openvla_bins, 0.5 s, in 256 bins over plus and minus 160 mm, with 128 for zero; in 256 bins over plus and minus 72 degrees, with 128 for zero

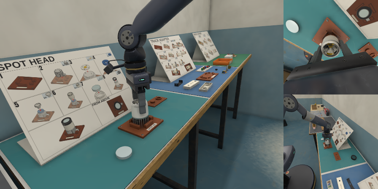R -8 40 565, 8 93 35, -31 -31 90, 57. Base. Camera 308, -8 -93 -35

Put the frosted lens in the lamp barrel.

128 127 127 128 128 129 158 128 128 128
